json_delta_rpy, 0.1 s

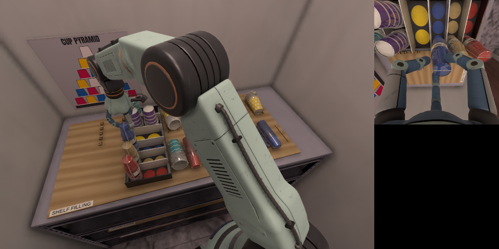R 549 210 230, -1 4 -100, -74 68 3, 38, tips 0 -23 145, 27 13 146, -26 13 146. Base. Camera 40 177 737, 60 -28 -75, -43 -90 0

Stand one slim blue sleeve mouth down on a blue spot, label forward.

{"arm": {"position": {"x": 0.1, "y": -0.1, "z": -8.4}, "rotation": {"roll": 0.2, "pitch": 0.4, "yaw": 0.0}, "grip": 0.17}}
